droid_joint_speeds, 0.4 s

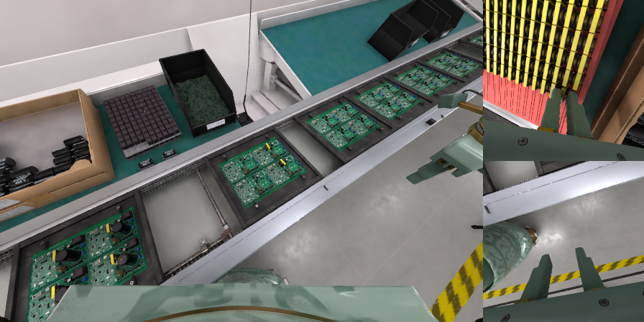R joints 114 93 -90 130 133 -117 48, 385 -404 173, 1 0 -100, 47 -88 0, 34. L joints 134 110 -107 95 99 -117 57, 314 721 155, -4 38 -93, 56 -76 -33, 10. Torso joints 175. Base. Head 0 57. Camera 214 0 492, 54 0 -84, 0 -100 0

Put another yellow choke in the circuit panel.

[0.00, 0.00, 0.00, 0.00, 0.00, 0.00, 0.00, 0.69, -0.06, 0.13, 0.07, 0.18, 0.02, -0.05, 0.06, 0.93, 0.000, 0.000, 0.000, 0.000, 0.00, 0.00]
